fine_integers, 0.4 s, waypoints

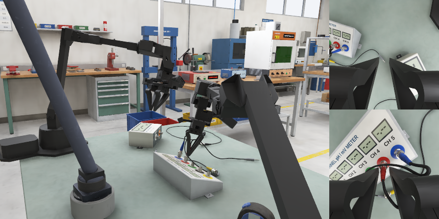R 318 6 66, -29 -1 -96, 66 72 -21, 18. L 322 202 168, -32 -6 -94, -12 99 -2, 18. Camera -213 -540 373, 60 77 -23, 79 -62 1
31845,647,6640,-10707,-26575,1671,1819,32168,20165,16799,1669,-28023,535,1801

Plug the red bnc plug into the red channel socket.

31845,647,6640,-10713,-26571,1682,1824,32172,20160,16785,1648,-28022,548,1801
